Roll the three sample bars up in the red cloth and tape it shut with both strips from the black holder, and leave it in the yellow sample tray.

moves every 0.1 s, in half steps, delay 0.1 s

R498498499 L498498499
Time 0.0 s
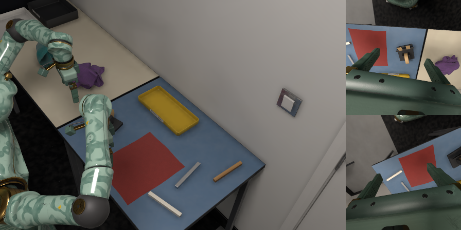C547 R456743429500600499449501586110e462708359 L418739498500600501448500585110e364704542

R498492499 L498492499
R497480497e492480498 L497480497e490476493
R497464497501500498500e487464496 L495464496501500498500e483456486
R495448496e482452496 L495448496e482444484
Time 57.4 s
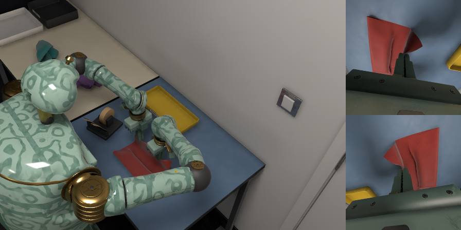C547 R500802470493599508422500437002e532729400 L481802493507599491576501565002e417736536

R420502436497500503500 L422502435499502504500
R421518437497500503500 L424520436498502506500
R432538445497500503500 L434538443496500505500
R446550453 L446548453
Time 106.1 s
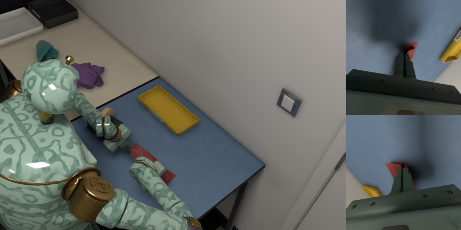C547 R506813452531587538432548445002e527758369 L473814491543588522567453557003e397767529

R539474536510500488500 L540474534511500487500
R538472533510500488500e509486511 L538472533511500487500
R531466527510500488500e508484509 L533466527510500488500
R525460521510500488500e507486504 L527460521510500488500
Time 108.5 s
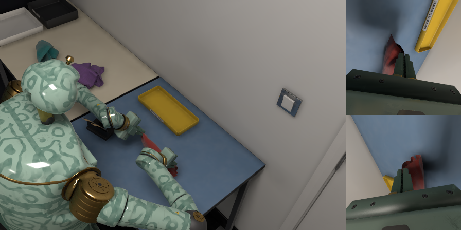C547 R517800462544576549441565452002e530754371 L485801501556576533558435549003e400762531

R460518468503500497500 L462518467505500497500
R458522466 L460522466
R459524464 L458524466500500500500
R457526463497500503500 L455526463496498505500
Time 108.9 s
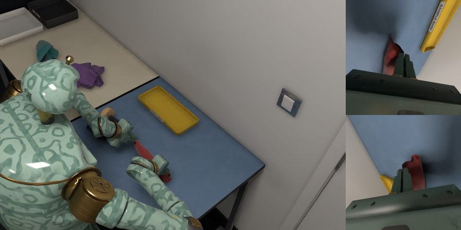C547 R510804456545574550442567453002e527759368 L477805494558574535557433547003e397767529

R455526463494500506500e488516490 L455528463493498508500
R455528463488500513500 L455530463489500513500
R459532464484500518500 L457532465486500517500
R460534466483500522500 L460534468481500521500e492504498
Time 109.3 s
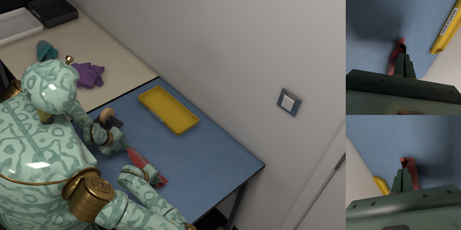C547 R501810448541578547439562450002e524762365 L468811487553578532560438551003e393772525

R464534468480500523500 L464534469478500524500
R474528477483500522500 L473526479483500520500
R483520486489500515500 L483518486489500513500
L492510493493500508500
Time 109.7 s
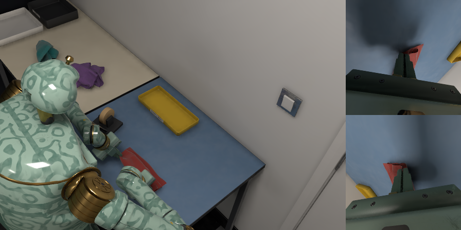C547 R493817442528589536431544443002e524763365 L461818481541589521568455558003e392773524

R497502497497500503500
hold
hold
hold
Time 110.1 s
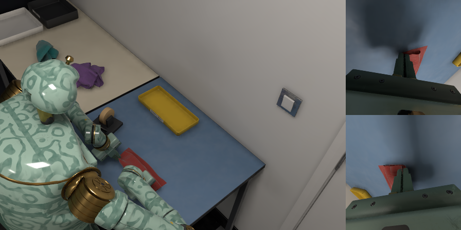C547 R493818441525591533429540442002e524763365 L460819480537591518570460559003e392773525

L500498500
hold
R500502500
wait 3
R498500499500500500518 L500500500500502500518
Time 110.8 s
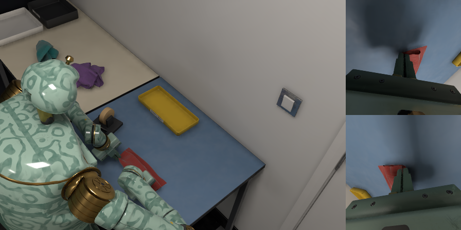C547 R493818441525591533429540442002e524763365 L460819480537591519570459559003e392773525

hold
hold
R500498500
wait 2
R499492497 L496492499
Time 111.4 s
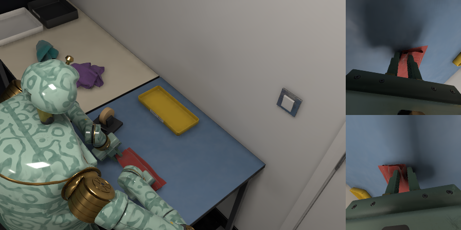C547 R492818441525591533429540442020e524763365 L460819480537591518570459559021e392773525

R496480492 L491480495
R491464489 L487464494
R489450488 L485448493
R495448503497500503495 L499448496496500505494
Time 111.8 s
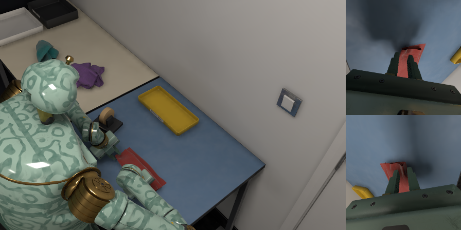C547 R491813439524591533429540442020e524762364 L458813479538591518570459559021e392772525

R504460527490500512500 L524462497489500513500
R510480547483500520482 L546480500483500522480
R514496561477500526500 L560494504478500524500
R515504566476500528500 L564502504477500526500
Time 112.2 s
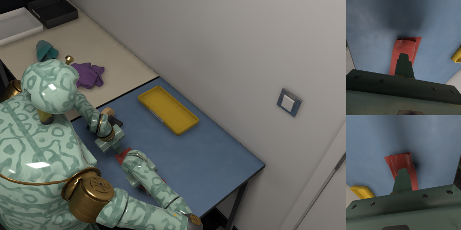C547 R492806446515596525426528439000e528758371 L464807479527596510574473562000e400769526

R513506565478502529500 L562504503474500528500
R515508559479502527500 L557508506475500526500
R522514551481500526500 L551514512478502522500
R521518538485500520500 L539520515484502518500
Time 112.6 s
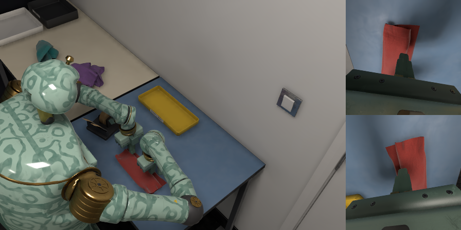C547 R495808459495599509422502437000e528755385 L477809480507599493577499564000e412765525

R520520523489500513500 L527520513488500513500
R513514512493500508500 L516514509
R505506504 L504506506497500501500
L499500502500500500500
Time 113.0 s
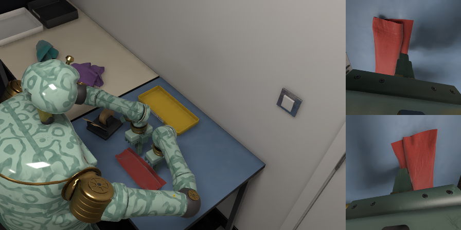C547 R499812464485599501423489437000e527755392 L482812483499599485576510564000e417765522

R501500498
hold
R501504498499500502500 L500504500499500502500
R501514498496500505500 L500514500496500507500
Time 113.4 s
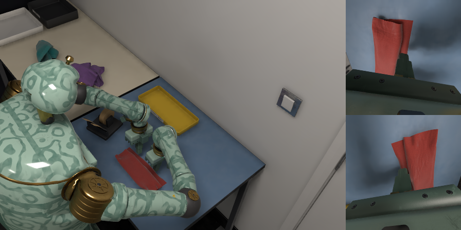C547 R499812464485599501423489437000e527755392 L482812483499599485576510564000e417765522

R501524498493500508500 L500524500493500508500
R500532500493500508500 L502530501493498508500
R499530497496500507500 L498530499494498506500
R495526496 L496526494
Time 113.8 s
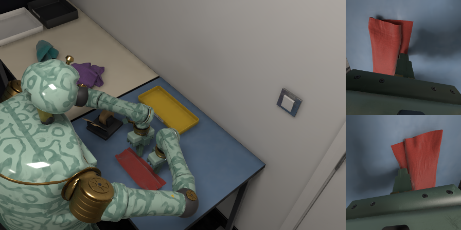C547 R499818464480598497424482438000e525757393 L482818483493598481575518564000e418766520

R493516496 L496516494500500500500
R495508496 L497506497
hold
hold
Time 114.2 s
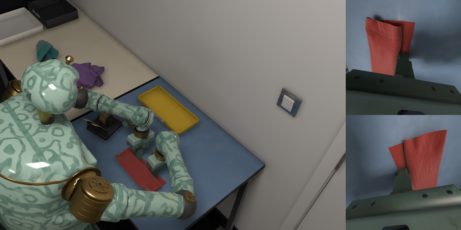C547 R499821463479598497424482438000e524760393 L481821483492598480575519563000e418768519

hold
L498500499
R498502499 L498504499
R498506499 L499506497
R498508499 L501506498
L501506498
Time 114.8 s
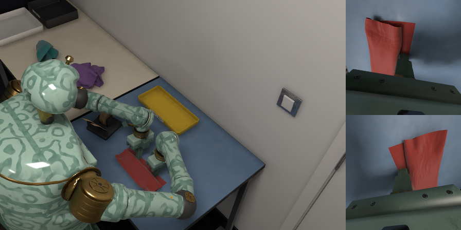C547 R499821463479598497424482438000e524760393 L481821483492598480575519563000e417768519

hold
R499506497 L499506497
R497506497 L497506497
R495504496498500499513 L495504496500500500514
hold
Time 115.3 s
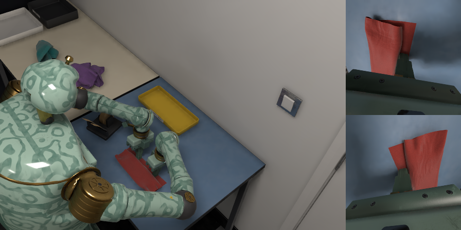C547 R498821463479598497424482438000e524760393 L481821482493598480575518564000e418768518

R496504494500500500510 L495502496500500500520
L495504496
R496504494499500502506 L494504494499500502526
hold
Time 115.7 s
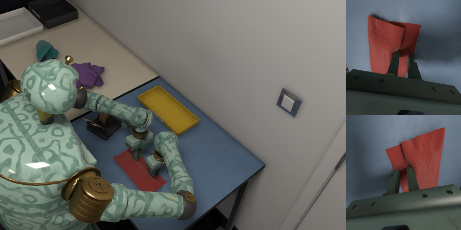C547 R498820462480598497424482438024e524760392 L481821481493598481575518564025e417768519

R496506499499500502504 L496506499499500502504
hold
R499506497
hold
hold
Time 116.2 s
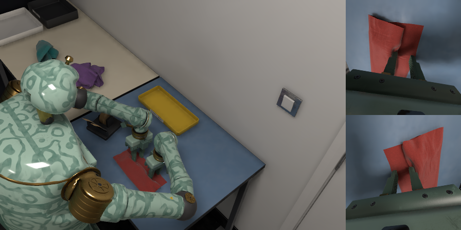C547 R497820462479598497424482438028e524760392 L480821481493598481575518564030e417768519

L496506499
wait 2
R503492503501500496497 L501494504501500496495
R506482506505500491493 L505482510505500491490
R513484512511500487500 L512484514511500487500
R515496513514500483500 L515496513514500483500
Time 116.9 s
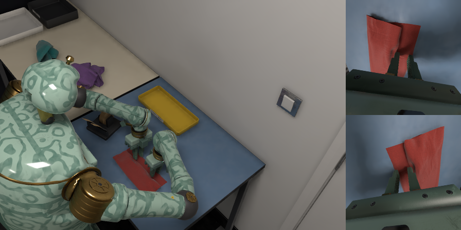C547 R498818463484599500423487437021e525759392 L481819483497599483576513564020e416768520

R512510510510500488500 L510510507510500488500
R505518504 L504518506
R502514501501500498500 L500514500
L500504500500500500503
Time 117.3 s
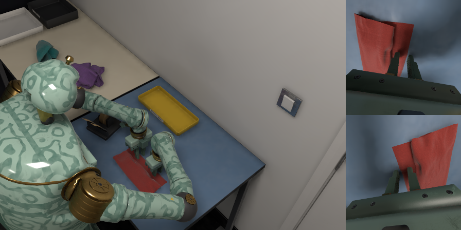C547 R500820465490599505422496437021e524760391 L483821484503599489576505565020e415769520

hold
hold
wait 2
R500502500 L499502497
R500504500 L499504497
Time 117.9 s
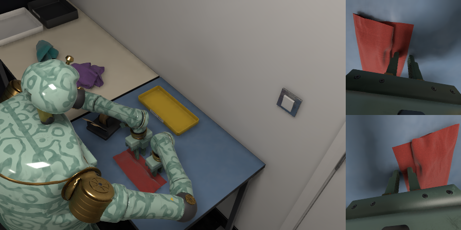C547 R501821465491599505422496437021e524760391 L483821484503599489576504564023e415769519

R498508499 L499508497
R498508499 L500508500
R498510499 L501510498
hold
